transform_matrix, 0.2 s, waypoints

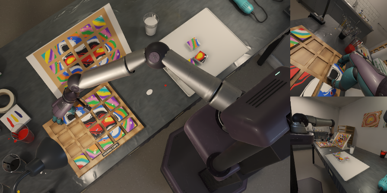R 462 565 46, 0 0 -100, -13 99 0, 45, tips 15 16 124, 24 76 125, 6 76 125, -10 42 56, -22 42 51. Base. Camera -64 463 1448, 29 -17 -94, -51 -86 0
matrix: -0.991 -0.132 0.000 0.462 -0.132 0.991 0.000 0.565 0.000 0.000 -1.000 0.046; gripper: 0.045; thumb: 0.015 0.016 0.124; index: 0.024 0.076 0.125; middle: 0.006 0.076 0.125; ring: -0.010 0.042 0.056; little: -0.022 0.042 0.051
base: 0.000 0.000 0.000

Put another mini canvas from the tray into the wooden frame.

matrix: -0.990 -0.141 -0.002 0.461 -0.141 0.990 -0.001 0.565 0.002 0.000 -1.000 0.042; gripper: 0.030; thumb: 0.016 0.029 0.122; index: 0.023 0.068 0.124; middle: 0.006 0.069 0.124
